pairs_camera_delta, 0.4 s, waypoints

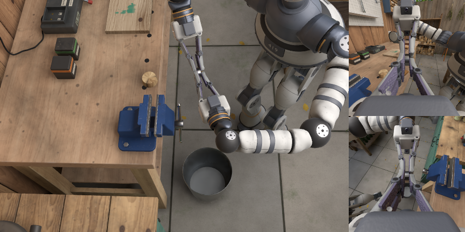R 70 -159 1181, 27 92 29, -95 30 -5, 9. L 83 -118 1181, -29 -82 50, 95 -30 7, 9. Camera 2064, -8 -44 -90

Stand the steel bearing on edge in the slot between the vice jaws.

R: position x=+0 y=+0 z=+0 grip=-9 | L: position x=+0 y=+0 z=+0 rotation rx=+0.0 ry=+0.0 rz=+0.1 grip=+18
